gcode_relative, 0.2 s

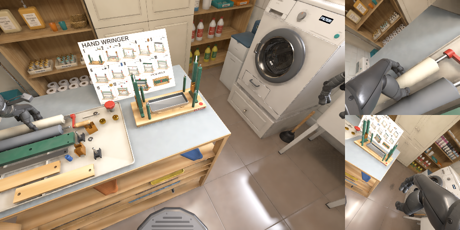R 326 -395 1162, 0 0 -100, 94 34 0, 32, tips 15 23 124, 23 70 125, 6 71 126, -10 40 66, -22 39 60. L 482 609 873, -17 -7 -98, -91 -37 19, 37, tips 15 -21 124, 24 -73 125, 6 -73 125, -10 -40 60, -21 -40 54. Base. Head 0 50. Camera 71 1 1439, 64 0 -77, 0 -100 0

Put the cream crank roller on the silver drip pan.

T1 G91 G1 X0.3 Y0.1 Z-0.1 A0.0 B0.0 C0.0 S32.5
T2 G91 G1 X-0.1 Y-0.1 Z9.7 A0.0 B0.0 C0.0 S22.3
T2 M100 (ring) 0.0 -0.9 -1.3
T2 M100 (little) -0.1 -0.7 -1.0
